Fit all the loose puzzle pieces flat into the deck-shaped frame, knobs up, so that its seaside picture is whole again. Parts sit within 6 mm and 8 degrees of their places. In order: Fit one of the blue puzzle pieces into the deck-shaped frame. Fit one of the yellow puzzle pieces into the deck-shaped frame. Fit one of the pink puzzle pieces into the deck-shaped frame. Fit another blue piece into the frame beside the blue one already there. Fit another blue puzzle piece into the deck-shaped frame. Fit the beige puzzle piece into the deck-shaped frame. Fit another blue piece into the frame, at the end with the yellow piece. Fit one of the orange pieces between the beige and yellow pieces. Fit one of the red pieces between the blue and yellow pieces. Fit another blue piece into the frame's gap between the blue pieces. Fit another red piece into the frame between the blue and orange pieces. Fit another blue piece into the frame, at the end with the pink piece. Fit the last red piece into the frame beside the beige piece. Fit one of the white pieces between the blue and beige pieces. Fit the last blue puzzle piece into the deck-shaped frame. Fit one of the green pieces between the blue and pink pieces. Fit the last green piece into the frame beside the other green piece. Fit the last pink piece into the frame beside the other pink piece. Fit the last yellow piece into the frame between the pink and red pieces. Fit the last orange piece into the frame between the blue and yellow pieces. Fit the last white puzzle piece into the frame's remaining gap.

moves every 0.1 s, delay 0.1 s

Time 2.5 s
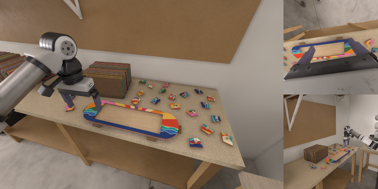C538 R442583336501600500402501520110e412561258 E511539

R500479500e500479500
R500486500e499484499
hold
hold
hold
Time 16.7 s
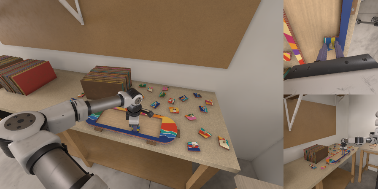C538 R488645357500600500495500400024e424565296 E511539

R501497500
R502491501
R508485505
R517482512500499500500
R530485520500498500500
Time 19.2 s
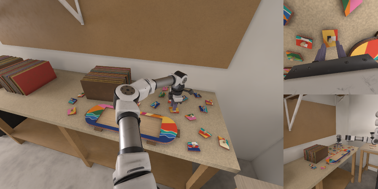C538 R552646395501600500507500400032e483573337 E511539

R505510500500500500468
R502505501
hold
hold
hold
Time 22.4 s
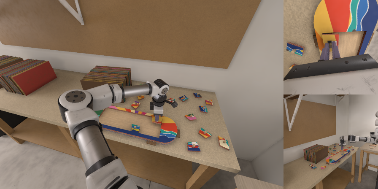C538 R520642370501600500490500400010e446565320 E511539

R500505500
R501505500
R501505501
R502504502
R501504501
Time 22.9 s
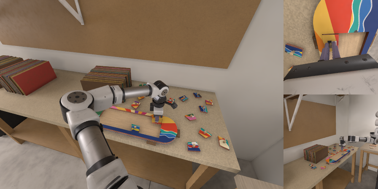C538 R521644371501600500490500400010e446567320 E511539

R501504501
R500505501
hold
R500500500
hold
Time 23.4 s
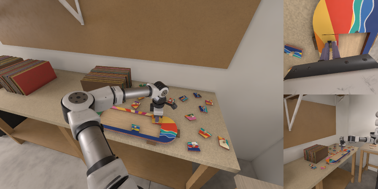C538 R521645371501600500490500400010e446567321 E511539

hold
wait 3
R501500501500500500514
hold
hold
hold
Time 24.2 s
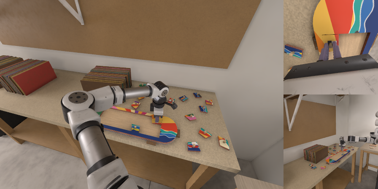C538 R521645371501600500490500400024e447567321 E511539

hold
hold
R500497500500500500508
R501492500
R507486501
R517483503500498500500
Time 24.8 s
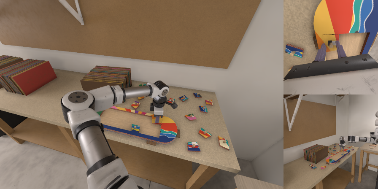C538 R521643371501600500490500400032e447566321 E511539

R530484505500497500500
R544489508500496500500
R555495510500495500500
R561498511500494500500
R562500510500494500500
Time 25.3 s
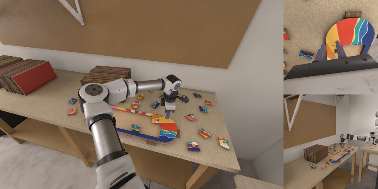C538 R541638374501600500497500400032e466564331 E511539

R561501510500494500500
R555504509500494500500
R546508508500495500500
R532510506501497500500
R518511504
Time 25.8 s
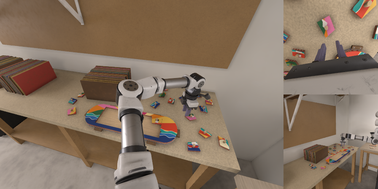C538 R569640378500600499507499400032e490568338 E511539

R507508502
R502504501
hold
hold
R503502500
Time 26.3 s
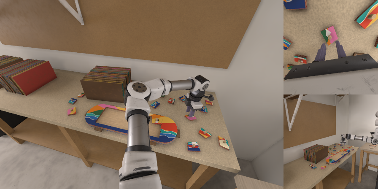C538 R572642379500600500507500400032e492569338 E511539

R506504500500499500500
R510509500
R511513500
R509513500
R505509500500500500468
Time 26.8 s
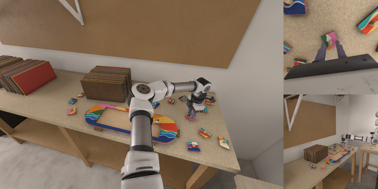C538 R576647379500600500508500400032e496572338 E511539

R502504500
hold
hold
R500500500
hold
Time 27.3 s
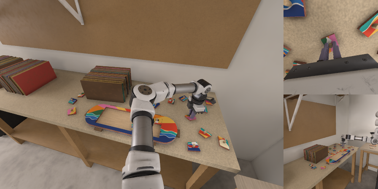C538 R577648379500600500508500400011e497573339 E511539

R500499500
R500493500
R500485500
R496473501500498500500
R490466501500495500500
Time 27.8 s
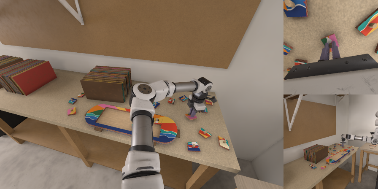C538 R577644379500600500508500400010e497572338 E511539

R476467502500487500500
R461474503500479500500
R444485506500470500500
R433494506499464500500
R427498507499460500500
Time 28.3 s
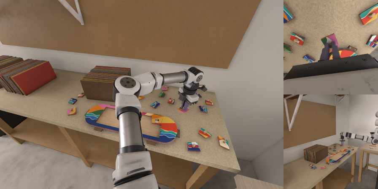C538 R555631382500600500548500412010e477561334 E511539

R427499506500459500500
R427499506500460500500
R427500506500460500500
R427500507499460500500
R427499507499459500500
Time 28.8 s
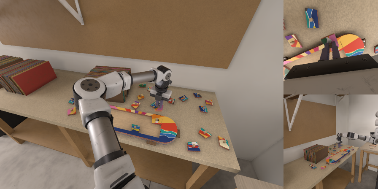C538 R517631385501600500594499466010e452557322 E511539

R426498507500460501500
R426499507500460501500
R427499507500460500500
R427499507500460500500
R427500507500460501500
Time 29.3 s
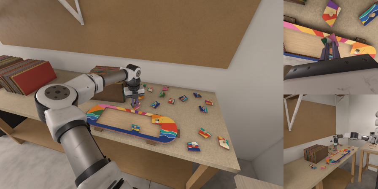C538 R479630389501600500593499537010e438554309 E511539

R428501507500460500500
R430504507500462500500
R435508506500465500500
R450515504500472501500
R465521503500480501500
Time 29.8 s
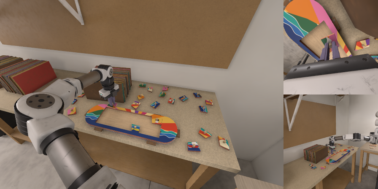C538 R448633392501600500556500583010e433556304 E511539

R481523502500490501500
R493519501501496500500
R499510501
R500503500500500500500
hold
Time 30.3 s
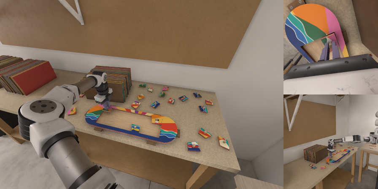C538 R441641393500600500544500590010e431561305 E511539

hold
R501501500
R501502499
R502503499500501500500
R501503499
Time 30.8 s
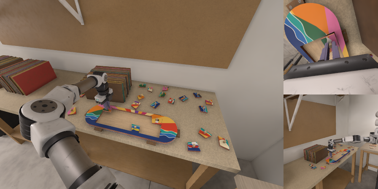C538 R441642393500600500544500590010e431562305 E511539

R500504500
R500505500
R500505501
R499505501
R499504502
